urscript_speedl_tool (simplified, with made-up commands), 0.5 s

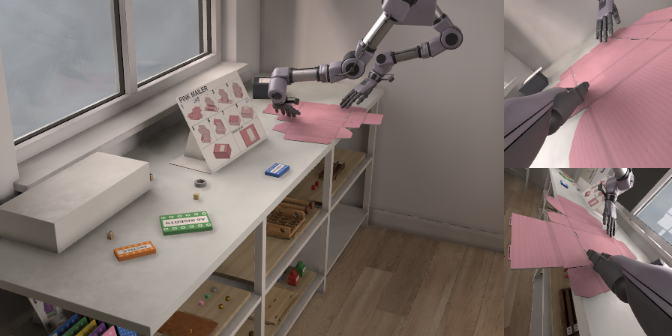R 521 1012 2970, 0 100 0, -91 0 -41, 29, tips 56 104 74, 30 143 97, 5 154 102, -20 144 98, -44 120 89. L 155 1017 2736, 1 100 0, -28 0 -96, 27, tips 56 -103 74, 30 -141 100, 5 -151 106, -20 -145 98, -45 -123 84. Base. Camera 1793, 0 41 91, 100 -1 0

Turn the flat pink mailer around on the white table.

right: speedl(in_tool([-0.026, 0.005, 0.051, 0.00, 0.00, -0.07]), a=5)
right: rq_move(206)
right: set_thumb([0.000, 0.000, 0.000])
right: set_index([0.001, -0.002, 0.002])
right: set_middle([0.000, -0.002, 0.000])
right: set_ring([0.000, 0.000, 0.000])
right: set_little([0.000, 0.000, 0.000])
left: speedl(in_tool([0.025, 0.030, 0.043, 0.00, 0.00, -0.07]), a=5)
left: rq_move(207)
left: set_thumb([0.000, 0.000, 0.000])
left: set_index([0.000, 0.004, 0.004])
left: set_middle([0.000, -0.002, -0.002])
left: set_ring([0.000, 0.000, 0.000])
left: set_little([0.000, 0.000, 0.000])
set_base([0.000, 0.000, 0.000])
